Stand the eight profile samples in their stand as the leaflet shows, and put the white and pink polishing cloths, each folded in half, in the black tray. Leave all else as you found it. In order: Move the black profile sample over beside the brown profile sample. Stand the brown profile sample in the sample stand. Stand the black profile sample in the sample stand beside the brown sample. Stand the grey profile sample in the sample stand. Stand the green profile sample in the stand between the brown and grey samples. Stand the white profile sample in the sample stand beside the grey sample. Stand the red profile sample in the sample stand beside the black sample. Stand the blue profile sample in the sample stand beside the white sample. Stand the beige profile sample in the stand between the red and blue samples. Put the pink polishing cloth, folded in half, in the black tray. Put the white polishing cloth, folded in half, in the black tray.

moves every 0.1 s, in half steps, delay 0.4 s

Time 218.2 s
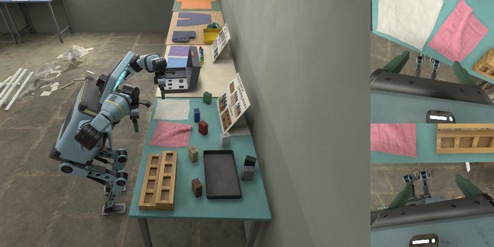C540 R427729521500600500517500401110e387692458 L457733604500600500517500402110e411703660

hold
R500496500 L500496500
R499488499e500490500 L499488499e510506499
R497476500e499478499 L497476500e514506498
R499468501e497466500 L499466501e513496496
R500458500e496460501 L500458500e509486492
R500450500e494456503 L500450500e505478487
R500448500e496456504 L500450500501500499500e502470487
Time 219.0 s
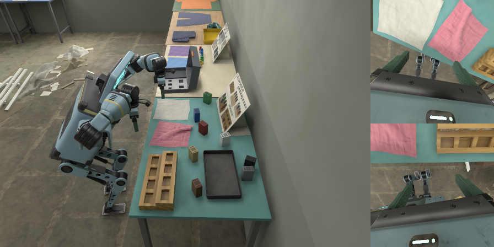C540 R427727521500600500517500401110e387691458 L457730603500600500517500401110e411704660

R500454500500500497500e496458501 L500454500e498464491
R500458500e496458501 L500456500e495458494
R500458500500500500500e494456503 L500456500e493456495
R500456500e496456504 L500458500e493456495
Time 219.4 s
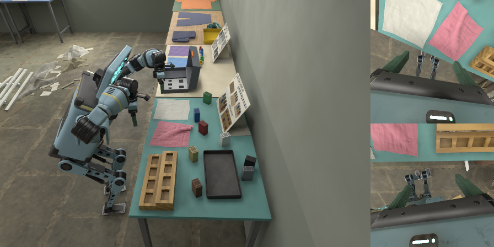C540 R426717521500600500517500401110e386682459 L457720604500600500517500402110e413701658

R500458500e496458504 L500458500e493458495
R500460500e496460501 L500460500e493460495
R500460500e496460501 L500460500e493460495
R500458500e494458503 L500458500e493458495
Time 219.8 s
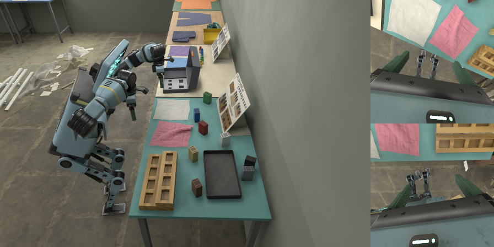C540 R426708521501600500517500401110e385673459 L457710604500600500518500402110e412692656

R500458500e494458503 L499458499e493458495
R500460500e496458501 L500460500e493460495
R500460500e494456503 L500458500e493460495
R500458500e494456503 L500458500e493460495
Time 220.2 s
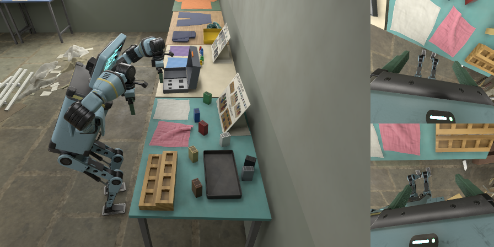C540 R426698521501600500517500401110e384664460 L457701604500600500517500402110e411682655

R500460500e494456503 L500460500e493460495
R500462500e494456503 L500462500e493460495
R501466501e496456501 L501466499e493462495
R503474500e496456501 L503476500e493466498
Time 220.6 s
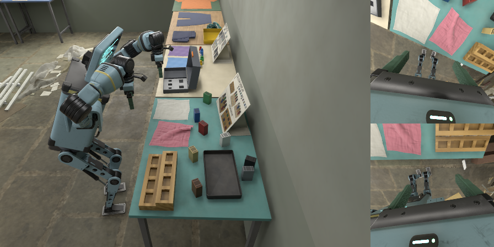C540 R426689521501600500517500401110e383654460 L457692603500600500517500402110e409673653

R503484500e497468500 L503488500499500501500e497478500
R503496500 L504500502
R503502500
hold
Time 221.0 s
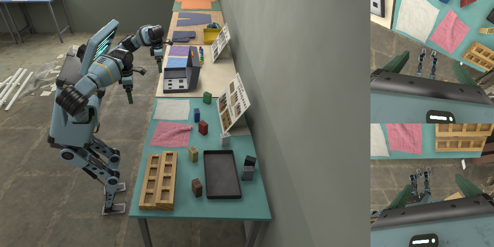C540 R426681521501600500517500401110e382644461 L457684603500600500517500402110e408664652

R497496500500500500500
hold
R500498500 L500500500
L505510509501500499500e495500513
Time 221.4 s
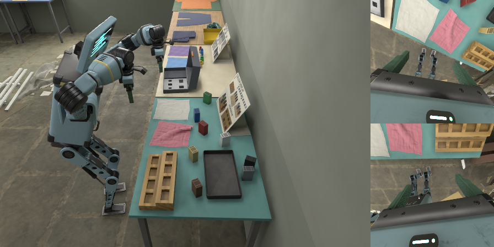C540 R427681521500600500517500401110e382640461 L458684604499600500517500402110e408662652

L512524522502500496494e492496527
L520542539502498493500e486492543
L526560552502498490489e482494555
L532570561503498489500e488512558
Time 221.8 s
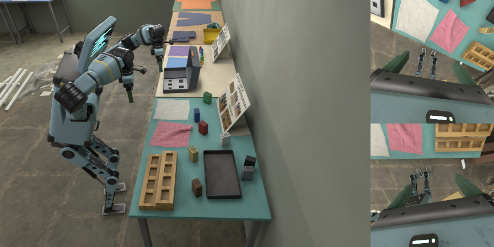C540 R427680521500600500517500401110e382640461 L458684604500600500517500402110e407662652

L536576565503498489495e493530558
L538578565502498487500e495538556
L537578567502498487495e495542554
L536580565503498489500e494540546
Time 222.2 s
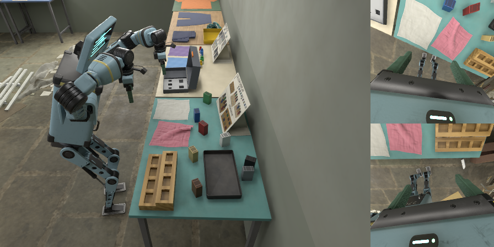C540 R427680521500600500517500401110e382640461 L462693611505600501518500402098e405661661

L536576565503498486495
L536578565503498486500
L537578567502498487495
L536578565502498487500
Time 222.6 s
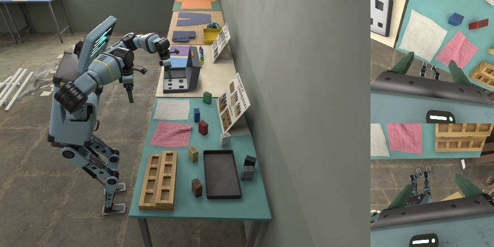C540 R427680521500600500517500401110e382640461 L471712627515599504520501402088e404669673

L536578565503498489495
L536576565503498489500e492538524
L536576565503498486496e491532522
L534572561503498486500
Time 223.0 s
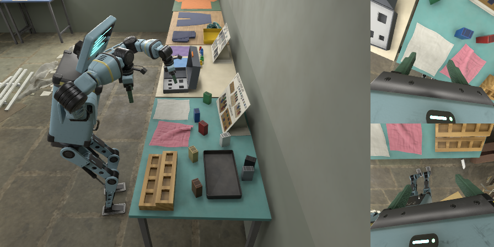C540 R427680521500600500517500401110e382640461 L478730642524597506522500402078e402678682

L532562555502498487500
L522550542502498493500
L516532529500498494500
L508514512
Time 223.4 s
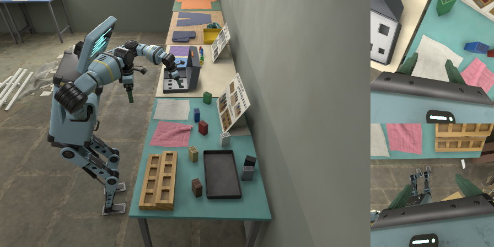C540 R427680521500600500517500401110e382640461 L486747656533594508523501403069e400687687

L501504504501500499497
hold
hold
hold
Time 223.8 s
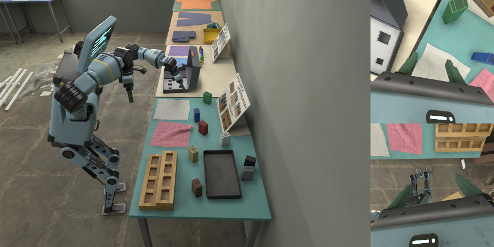C540 R427680521500600500517500401110e382640461 L491757664537592509524500403069e400694689

hold
B502499497
B509497490
B518493478
B528489466
B537485456
